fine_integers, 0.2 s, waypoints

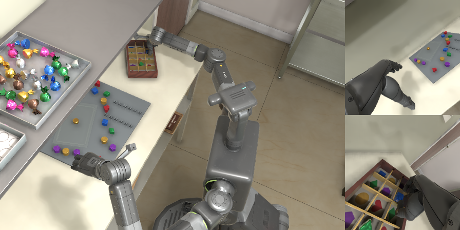R 534 -668 38, 1 1 -100, 35 -94 0, 15, tips 17 25 107, 18 68 108, 6 44 74, -10 41 64, -21 39 59. L 495 238 267, 6 -17 -98, -94 33 -11, 96, tips 15 12 123, 21 -106 124, 4 -106 125, -13 -107 122, -28 -104 102. Base. Camera 217 907 1495, 5 -63 -77, -96 -24 13
53360,-66755,3845,-30840,-5636,-126,1545,1750,2515,10664,1753,6767,10778,636,4353,7412,-966,4095,6411,-2130,3865,5861,49508,23787,26700,17677,-25189,2717,9600,1506,1200,12308,2109,-10566,12423,399,-10620,12530,-1253,-10689,12154,-2813,-10438,10222,0,0,0

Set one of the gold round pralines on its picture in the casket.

53810,-65292,5858,-30809,-6189,-109,1563,1740,2574,10681,1753,6781,10784,638,4364,7349,-967,4095,6611,-2120,3858,5914,49495,23810,26706,17674,-25186,2725,9600,1506,1200,12308,2109,-10566,12423,399,-10620,12530,-1253,-10689,12154,-2813,-10438,10222,17,0,2
